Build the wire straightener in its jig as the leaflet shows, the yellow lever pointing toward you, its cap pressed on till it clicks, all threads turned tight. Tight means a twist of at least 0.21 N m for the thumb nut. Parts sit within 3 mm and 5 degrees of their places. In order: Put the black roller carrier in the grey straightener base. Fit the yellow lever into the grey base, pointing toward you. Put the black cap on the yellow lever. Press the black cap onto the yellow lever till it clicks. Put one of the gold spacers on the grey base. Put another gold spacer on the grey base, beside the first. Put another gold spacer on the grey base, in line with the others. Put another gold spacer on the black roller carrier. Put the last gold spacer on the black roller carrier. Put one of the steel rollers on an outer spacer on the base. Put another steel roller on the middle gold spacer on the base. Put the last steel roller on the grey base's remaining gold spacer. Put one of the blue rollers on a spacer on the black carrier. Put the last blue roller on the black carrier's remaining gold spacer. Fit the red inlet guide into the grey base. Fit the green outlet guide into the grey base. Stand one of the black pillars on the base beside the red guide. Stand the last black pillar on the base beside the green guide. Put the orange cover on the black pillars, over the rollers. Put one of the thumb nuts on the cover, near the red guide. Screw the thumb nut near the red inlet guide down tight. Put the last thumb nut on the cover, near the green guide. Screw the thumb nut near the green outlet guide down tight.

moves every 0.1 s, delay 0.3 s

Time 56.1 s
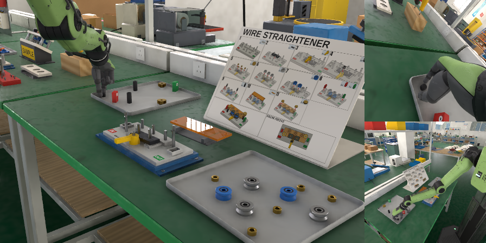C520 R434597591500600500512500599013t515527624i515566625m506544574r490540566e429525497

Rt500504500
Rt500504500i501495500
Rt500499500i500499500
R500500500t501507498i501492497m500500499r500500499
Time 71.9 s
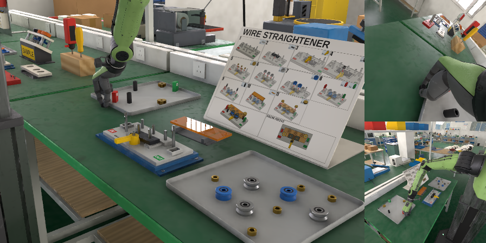C520 R439599566500600500437500578003t515533624i516558625m506543572r490540563e471491511

R495478503490489500500
R484481507491496499500m500500497r500501497
R470488512498507499500
R458492509503513499500m500500497r500501498
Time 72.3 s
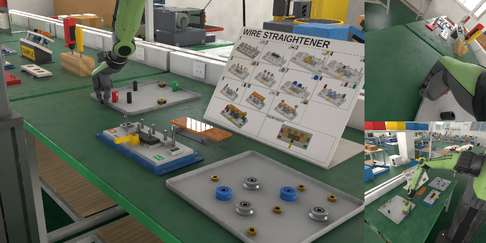C520 R439595566500600496431503572003t514533624i516558625m506544568r490541559e470485517

R451490501506512498500
R448486490506510498500
R449483481505508499500t505527489m500501499r500501500
R452481476505506501500
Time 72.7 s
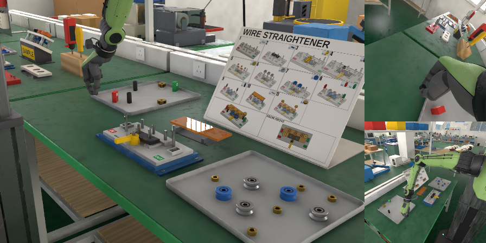C520 R428589570500600491434507575003t514533624i516558625m506544565r490542556e467478526

R455479473505505502500
R458481473506506503500
R460485476507507503500
R458489480507508502500
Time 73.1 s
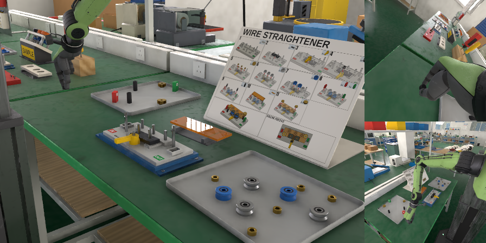C520 R407583565501600498444502583003t515533624i516558625m506545563r490543556e468482523

R456491486505508500500
R453491492502507498500
R449491497498505498500
R446490502495503498500
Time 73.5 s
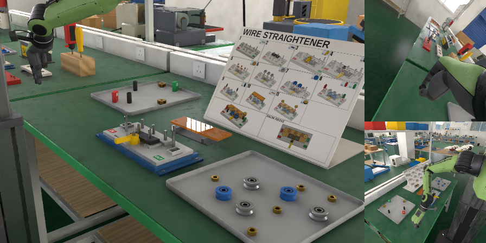C520 R389576555499600508453492588003t515533624i516558625m506545563r490543556e466505503

R448490504494500500500
R453493503495498502500
R470503502496498502500
R486511500497499501500
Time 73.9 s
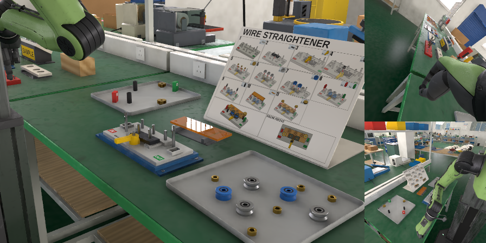C520 R371572554501600508460493591003t515533624i516558625m506545563r490543556e438536487

R497511499
hold
hold
R500500500
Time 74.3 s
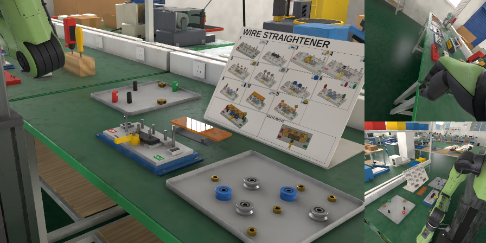C520 R355571556500600501458499591003t515533624i516558625m506545563r490543556e419544486

hold
B500500497
B499500490
B497500481
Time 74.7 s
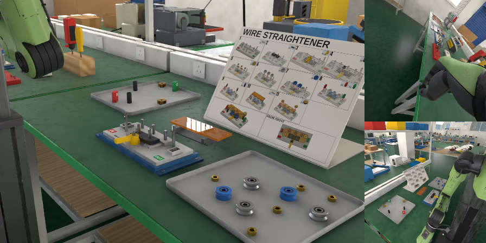C520 R355573555500600500458499591003t515533624i516558625m506545563r490543556e419544486

B496500472
B495500464
R501500500 B494500456
B493500449
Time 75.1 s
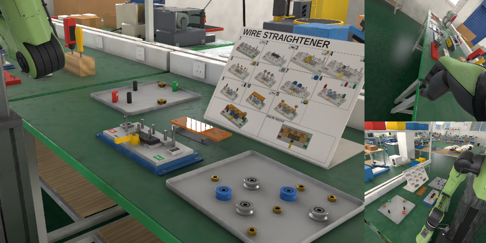C520 R357573556500600500460499591003t515533624i516558625m506545563r490543556e420544484

B492500442
B491501436
B490501430
R501499499 B490501426
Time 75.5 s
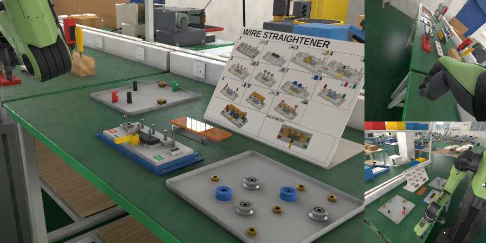C520 R373574555500600501472499596003t515533624i516558625m506545563r490543556e427544476

B490501422
B489501419
B488501416
R500500500499500500500 B488501415
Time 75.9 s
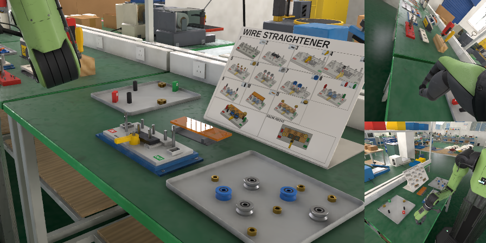C520 R398573549500600501491499600003t515533624i516558625m506545563r490543556e435544462

B488501414
R500500500500500500500 B488501413
B489501415
B489501417
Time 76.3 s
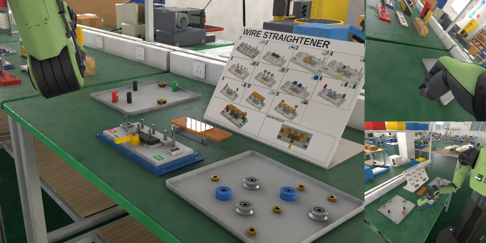C520 R422573538500600501513499599003t515533624i516558625m506545563r490543556e440544443

B489501421
B489501425
B490501429
B491501434
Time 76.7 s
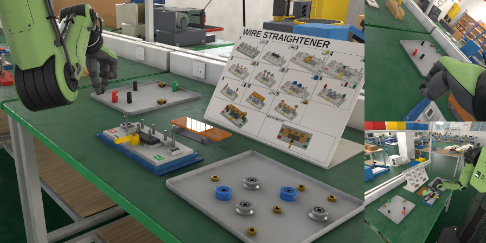C520 R450573517500600500540500592003t515533624i516558625m506545563r490543556e441544422

B492501440
R500500501 B493501447
B494501454
B495501461
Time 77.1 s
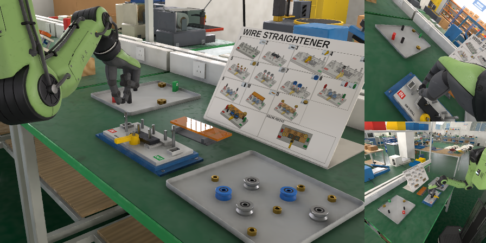C520 R464573498500600500556500583003t515533624i516558625m506545563r490543556e437544405

B496501469
R500500501 B497501478
B498500487
hold
